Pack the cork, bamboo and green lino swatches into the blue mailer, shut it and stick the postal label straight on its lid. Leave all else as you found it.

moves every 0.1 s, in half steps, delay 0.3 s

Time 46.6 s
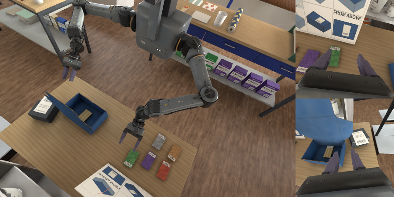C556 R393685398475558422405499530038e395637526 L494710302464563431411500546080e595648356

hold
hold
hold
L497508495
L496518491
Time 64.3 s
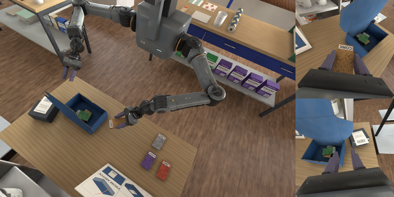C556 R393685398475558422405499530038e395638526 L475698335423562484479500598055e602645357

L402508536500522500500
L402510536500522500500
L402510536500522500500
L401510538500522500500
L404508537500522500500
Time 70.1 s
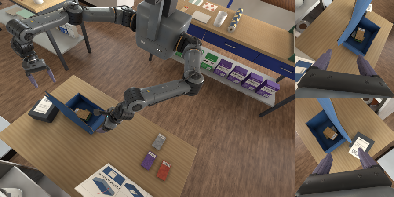C556 R371677381524589460414500449080e405617465 L458680326443582508513499599080e563622357

R509520483e497500504 L482518501
R517534473500500502500e499514496 L465534504
R523544462498500502500e503526486 L452544505498500502500
R523546462 L452546505
R520542467 L460542505
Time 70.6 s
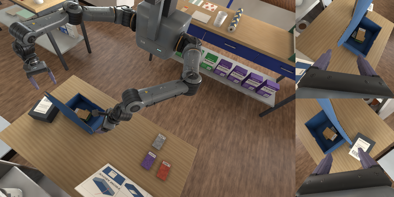C556 R372679380524589460414500449080e404617465 L456682326444582508513499599080e561623357

R515530474 L471530503
R509518483 L482518501
R505508493 L492508500
R500502498
L500500500
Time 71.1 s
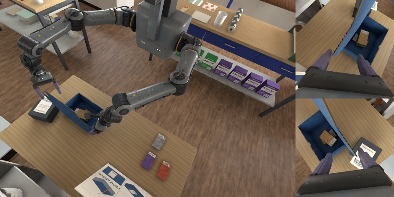C556 R378691370524588460414499449080e406623460 L444694328443582507513500599080e549629361

R500500500500500500460 L500500500500500500460
R500500500500500500460 L500500500500500500460
R500500500500500500460 L500500500500500500460
hold
L500500500500500500460
R500500500500500500460 L500500500500500500460
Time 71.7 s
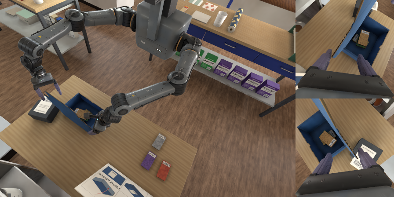C556 R378691369523588459414499449080e407624459 L444694328443582507513500599080e548630361

R500500500500500500460 L500500502500500500460
R502500500500500500460 L500500500500500500460
R502500500500500500471
hold
hold
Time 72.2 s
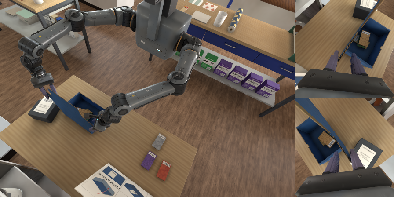C556 R378691369523588459414499449036e407624459 L444694327443582507513501599040e548630361

hold
hold
hold
R502500500500506500500 L500500502500494500500
R506502503500512500500 L501500506498488500500
R509502506498520502500 L500500510498478502500
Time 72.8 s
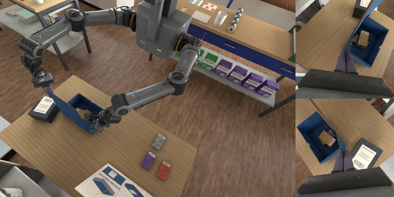C556 R378691369523588460414499449006e407624459 L444694328443582507513500599006e548630361

R513502508496528501500 L499502514496470501500
R517502507496532501500 L499502518496468501500
R517502507496532501500 L498502520496466501500
R517502505496534501500 L499502518497464504500
R518502503494534501500 L496502520497464504500
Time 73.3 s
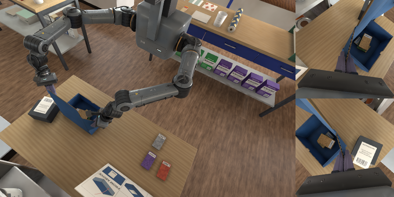C556 R380692371515588454406497465006e401626469 L444695330441581495494502600006e554631359

R518502503494534501500 L495500517497466504500
R518502501494534501500 L493502517497466504500
R518502501494532501500 L493502517497466504500
R518504499494532501500 L490502519497464504500
R518504499494534501500 L491502517497464506500
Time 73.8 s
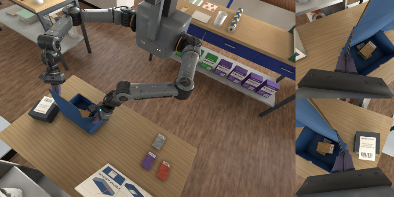C556 R385692372497586448400495498006e396630481 L444695335444578473461504592006e557634358

R516504499494534499500 L489502516497466506500
R517504497494534499500 L489502516499466506500
R517504495496534499500 L489502514499466506500
R517504495494534499500 L487502514497466507500
R515504497494532499500 L487504514497466507500
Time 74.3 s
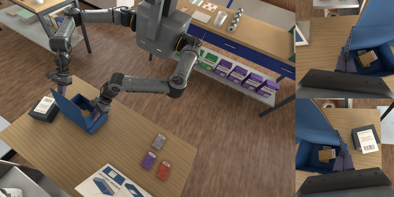C556 R389693373482583447404496527006e395632483 L442696338453576455435504576006e549636361

R514506499492528500500 L489506514494470509500
R514510501487522504500 L493508513490476510500e467508522
R515516507482514509500 L499512514483484513500e484512511
R514520513477508514500 L503518515477492516500e498516500
R514524515473502515500 L507522518472496517500
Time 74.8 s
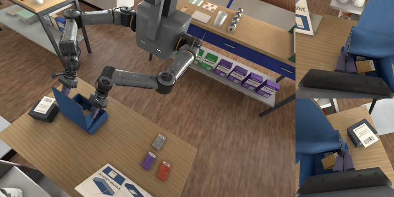C556 R394694372464578449418500557006e397634478 L439697342465571438413500549006e536638367

R513526517470498517500 L509524518470500517500
R511526516472496517500 L507524516470504517500
R509526516476494518500 L508522512473506515500
R504524513480490519500 L511522508474510509500
R500522512484486519500e497500526 L511520506475512503500
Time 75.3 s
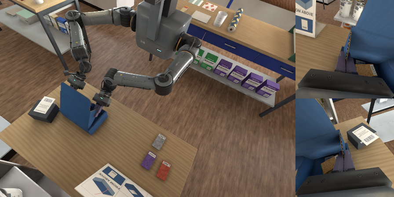C556 R397698375453560436421503561006e395641488 L441701346460551423410497544006e535642369

R498516510489488516500e498492510 L507514503481510503500
R497510507494492511500e499498504 L504510503489506502500
L502506500494504501500
R500502500500498502500 L502502500
R500500500
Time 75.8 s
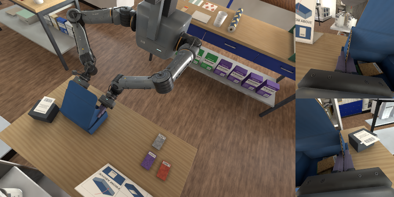C556 R398704379450540423416500554006e393643496 L443706348450528418415500552006e534639369

hold
R500500500500500500520
hold
hold
hold
hold
